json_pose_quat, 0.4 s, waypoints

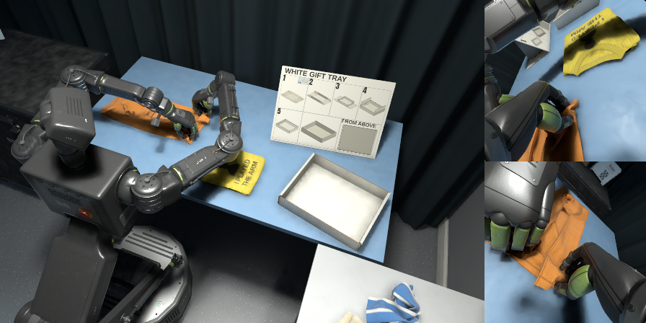R 572 -134 818, 1 -1 -100, -1 100 -1, 23, tips 16 21 125, 21 60 125, 4 58 125, -12 59 121, -27 59 109. L 426 -133 817, 2 -1 -100, -37 93 -1, 11, tips 15 -33 124, 21 -59 125, 4 -58 126, -13 -56 122, -27 -58 109. Base. Camera -430 -689 1892, 59 22 -78, 36 -93 1
{"right": {"position": [0.572, -0.134, 0.818], "rotation": [0.003, -0.007, 1.000, -0.004], "gripper": 0.023, "thumb": [0.016, 0.021, 0.125], "index": [0.021, 0.060, 0.125], "middle": [0.004, 0.058, 0.125], "ring": [-0.012, 0.059, 0.121], "little": [-0.027, 0.059, 0.109]}, "left": {"position": [0.426, -0.133, 0.817], "rotation": [0.007, -0.188, 0.982, -0.005], "gripper": 0.011, "thumb": [0.015, -0.033, 0.124], "index": [0.021, -0.059, 0.125], "middle": [0.004, -0.058, 0.126], "ring": [-0.013, -0.056, 0.122], "little": [-0.027, -0.058, 0.109]}, "base": [0.000, 0.000, 0.000]}

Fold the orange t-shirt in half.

{"right": {"position": [0.572, -0.130, 0.814], "rotation": [0.001, -0.008, 1.000, -0.005], "gripper": 0.015, "thumb": [0.015, 0.022, 0.125], "index": [0.021, 0.052, 0.125], "middle": [0.004, 0.051, 0.125], "ring": [-0.012, 0.053, 0.121], "little": [-0.027, 0.052, 0.109]}, "left": {"position": [0.423, -0.127, 0.812], "rotation": [0.005, -0.188, 0.982, 0.002], "gripper": 0.000, "thumb": [0.015, -0.041, 0.125], "index": [0.021, -0.052, 0.125], "middle": [0.004, -0.050, 0.126], "ring": [-0.013, -0.047, 0.121], "little": [-0.027, -0.050, 0.109]}}
